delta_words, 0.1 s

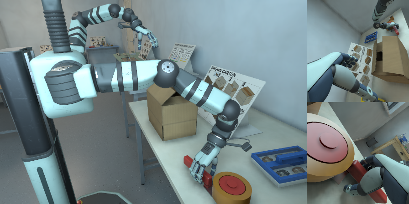R 158 480 482, 0 100 -2, -86 -1 -51, 48, tips 13 9 105, 18 69 105, 3 69 105, -10 70 102. L -39 96 1015, 10 99 -6, -85 12 51, 81, tips 13 10 103, 18 -89 104, 3 -89 105, -11 -90 102. Base. Camera 1282, -2 38 93, 100 5 0

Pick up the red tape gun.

R right 0 close 5t500503500i500497500m500497500r500496500 L right 0t500500500i500500500m500500500r500500500 B500500500
